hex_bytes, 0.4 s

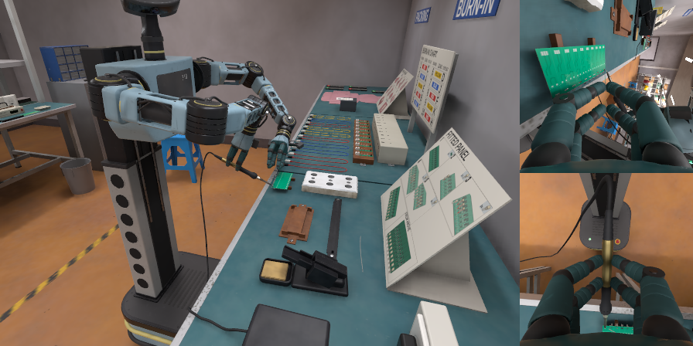R -95 430 948, -36 93 7, 20 0 98, 7, tips 19 -10 130, 19 13 130, -19 12 130, -19 -11 131. L 51 458 1002, -27 44 -85, -13 -90 -42, 0, tips 19 7 131, 19 -8 131, -19 -7 131, -19 8 131. Base. Camera 523, 0 44 90, 100 1 0

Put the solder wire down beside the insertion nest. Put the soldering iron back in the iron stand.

89D55663680A7FA7E8FFF8008008008008008008008008008008008007F28B57AF800800800FFF800800800800800800800800800800800800800800800
